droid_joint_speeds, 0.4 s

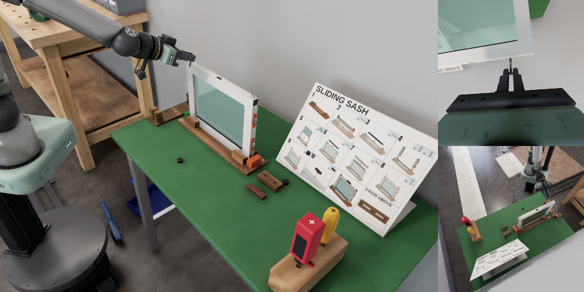R joints 7 9 25 117 99 25 65, 569 258 293, 61 66 -44, -72 70 5, 9. Torso joints 366. Base. Camera 834 -702 742, -14 76 -63, 98 18 0

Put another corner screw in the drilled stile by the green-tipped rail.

[-0.19, 0.09, -0.01, 0.26, 1.34, 0.50, -1.41, 0.95, 0.000, 0.000, 0.000, 0.000]
